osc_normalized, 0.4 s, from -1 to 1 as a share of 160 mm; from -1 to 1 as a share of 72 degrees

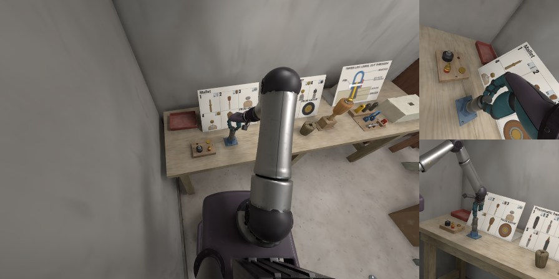R 594 11 163, 1 2 -100, 56 83 3, 14, tips 15 31 124, 24 58 126, 7 61 125, -10 43 56, -22 42 51. Camera 13 154 945, 53 0 -85, 1 -100 0

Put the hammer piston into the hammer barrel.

[0.000, 0.002, 0.000, 0.000, 0.000, 0.000, -0.38, -0.008, -0.346, 0.012, -0.042, 0.293, -0.004, -0.005, -0.070, -0.277, 0.001, -0.016, 0.048, -0.004, -0.006, 0.031]
